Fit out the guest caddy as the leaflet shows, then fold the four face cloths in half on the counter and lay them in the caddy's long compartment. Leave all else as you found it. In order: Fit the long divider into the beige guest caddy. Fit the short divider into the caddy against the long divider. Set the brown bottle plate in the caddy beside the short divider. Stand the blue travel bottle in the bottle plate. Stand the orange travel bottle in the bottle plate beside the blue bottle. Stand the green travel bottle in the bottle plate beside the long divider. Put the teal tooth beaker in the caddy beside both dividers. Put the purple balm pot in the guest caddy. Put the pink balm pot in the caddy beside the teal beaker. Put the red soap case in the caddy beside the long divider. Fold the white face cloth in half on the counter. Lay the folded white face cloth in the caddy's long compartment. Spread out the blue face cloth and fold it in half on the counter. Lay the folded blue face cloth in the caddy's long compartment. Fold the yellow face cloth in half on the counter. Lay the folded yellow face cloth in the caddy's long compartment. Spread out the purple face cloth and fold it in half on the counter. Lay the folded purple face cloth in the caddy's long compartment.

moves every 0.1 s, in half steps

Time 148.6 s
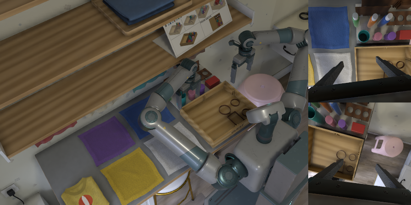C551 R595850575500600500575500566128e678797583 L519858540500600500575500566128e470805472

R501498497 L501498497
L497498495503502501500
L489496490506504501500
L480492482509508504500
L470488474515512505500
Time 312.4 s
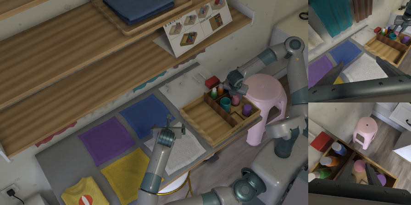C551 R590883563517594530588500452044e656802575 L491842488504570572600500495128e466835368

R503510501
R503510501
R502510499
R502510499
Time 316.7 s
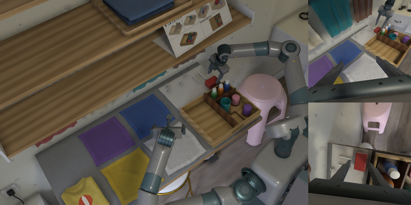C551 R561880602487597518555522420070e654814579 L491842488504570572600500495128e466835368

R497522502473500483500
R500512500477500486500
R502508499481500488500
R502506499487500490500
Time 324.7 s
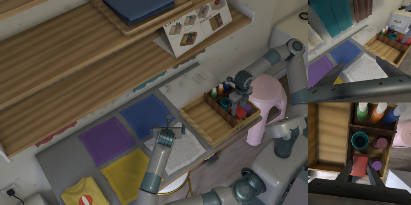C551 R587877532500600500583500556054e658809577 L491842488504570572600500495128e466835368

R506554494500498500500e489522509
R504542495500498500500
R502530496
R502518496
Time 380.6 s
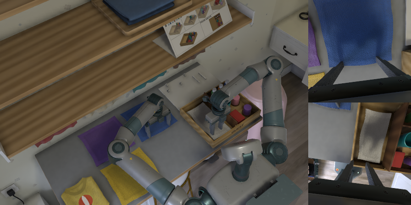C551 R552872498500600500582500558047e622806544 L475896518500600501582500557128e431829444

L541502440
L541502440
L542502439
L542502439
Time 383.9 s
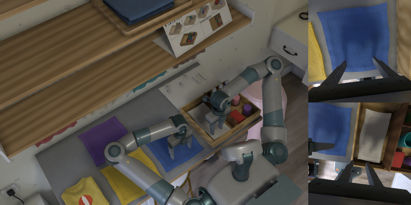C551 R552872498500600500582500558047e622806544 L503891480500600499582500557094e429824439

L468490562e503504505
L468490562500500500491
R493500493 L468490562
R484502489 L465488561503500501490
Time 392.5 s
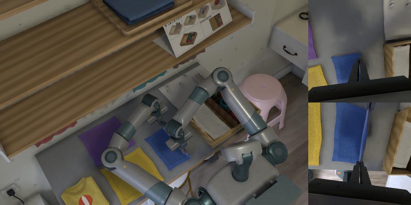C551 R508881473518598512580478556004e557799524 L480882515518598513580478556004e425831436

R463506474506500491500 L462506472506500491500
R464510475506500491500 L464510473506500491500
R466514476506500491500 L466514476505500490500
R469518477506500491500e449510459 L470518478505500490500e473524453
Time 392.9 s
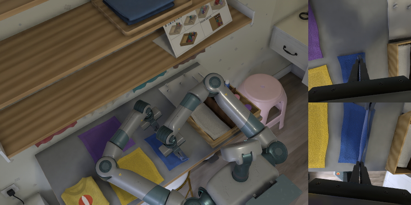C551 R501883468523596515579472555004e546801517 L473884510523596516579472555004e419836427

R473522479507500493500 L471522480506500491500e476526456
R475526482507500493500 L477526481506500491500
R479528485507500493500 L480528482506500491500
R483532487506500491500 L483530487506500491500
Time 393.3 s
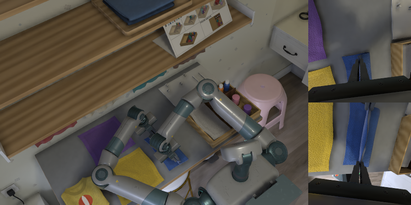C551 R497888465528594519577466553004e538803510 L468888507528594519577466554004e415840419

R489528490505500492500 L487528490505500492500
R493524493504500495500 L493522493504500495500
R498514497 L498514497
L502506499502500499500
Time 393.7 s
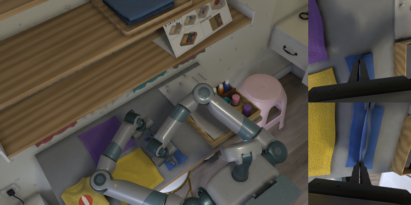C551 R495892464531593521576463553004e534806506 L467892506531593521576463553004e413844415

hold
hold
L502498499
hold
hold
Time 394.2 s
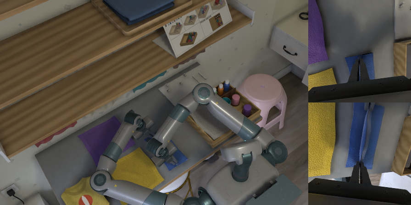C551 R495892464531593521576463553004e534806506 L467892506531593521576462553004e413845415

hold
R504498500 L506498501
hold
L506498501
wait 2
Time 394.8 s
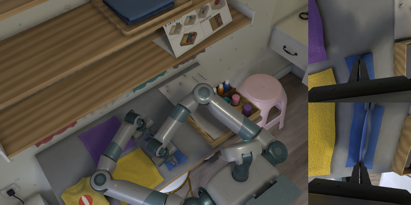C551 R495892464531593521576463553004e534806506 L467892506531593521576462553004e413845415

R504500500500500500514 L503498501500500500514
hold
hold
hold
R502498499
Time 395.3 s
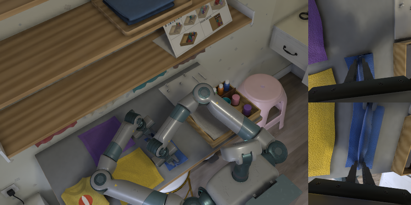C551 R495892464531593521576463553018e534806506 L467892506531593521576462553018e413845415

hold
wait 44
R503498501498500501514 L503498498499500503514
R501494497494500509500 L501494497495500510500
R498488497487498517528 L498488497488500519525
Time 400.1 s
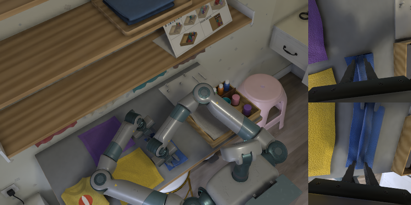C551 R495892464530593520577464553032e534806507 L467892506530593521576464553032e413844416

R501486497482498525500 L499486498482500525500
R502488499480500529515 L502488499480500529515
R503492501478500530500 L504492500478500530500
R503496501480500529511 L503496498478500530511
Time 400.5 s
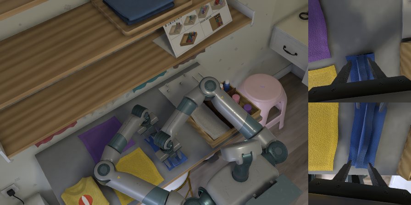C551 R495890464515598510581482556063e543806516 L467891506515598510581482556063e418837425

R504500500482500525500 L503498501482500528500
R504504500485500521500e546510544 L504502500486500523500
R503502498490500513500 L504502500
L502502499495500508500
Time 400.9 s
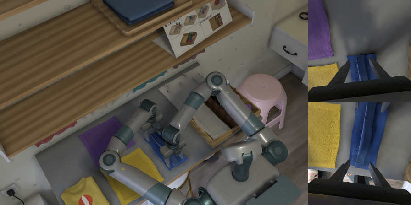C551 R495891464501600501582499558074e551807524 L467891506501600501582499557074e423832433

R502498499
hold
hold
hold
R500506500501502502500 L504502495
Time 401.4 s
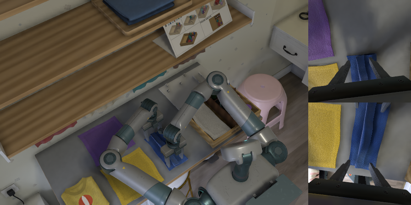C551 R495891464501600500582500558074e552807525 L467891506500600500582500557074e423832434

R494514499 L502508492500502500500
R494518499 L499512491
R495516496 L498514492
R495510496 L496510493e496502493
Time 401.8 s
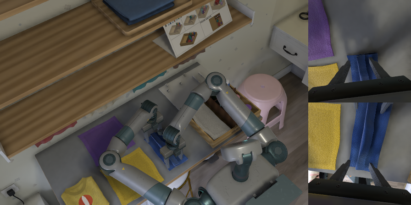C551 R494893464500600500582500557074e550809525 L466893505500600500582500557074e423833433

R493504493 L493506493
R487500490 L488500488
R483498484 L483498484
R480498482 L478498483
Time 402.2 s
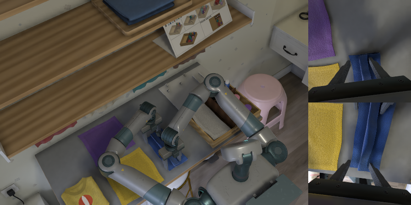C551 R492894462500600500582500557074e548809523 L464894503500600500582500557074e421833430

R477498481 L477498481
R475498482 L477498481
R477498481 L477498481
R477498481 L477496481
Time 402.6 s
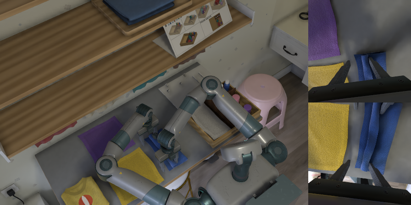C551 R487894459500600500582500557074e544810520 L460894500500600500582500557074e419834426

R477498481 L477496481
R477496481 L477496481
R477494481 L477496481
R477494481 L477494481
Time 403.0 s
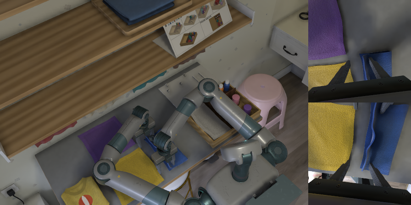C551 R483894456500600500582500557074e540811516 L455894497500600500582500557074e417834422

R478492483 L478492483
R481488484 L481486484
R484482486 L485482488
R493474493 L493472493
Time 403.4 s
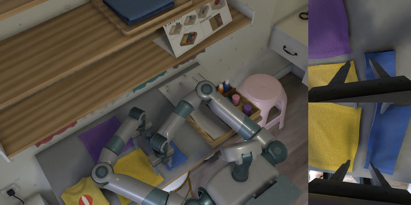C551 R479892453500600500582500557074e537810513 L451892494500600500582500557074e415834418

R499468498 L499468498
R504474502 L503474501
hold
hold
